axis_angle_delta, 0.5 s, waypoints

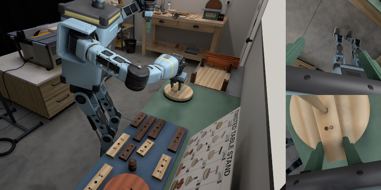R 523 -81 88, 11 24 -97, 91 -41 0, 38. L 305 238 351, 1 0 -100, 0 -100 0, 110. Base. Camera 422 -1058 687, -9 82 -57, 99 13 3

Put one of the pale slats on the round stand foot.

right position: 0.0 0.0 -3.9; rotation: 0.44 -0.86 -0.26 0.2; gripper: 0.0
left position: 0.0 0.0 0.0; rotation: -0.54 0.84 0.02 0.7
base: 0.0 0.0 0.0
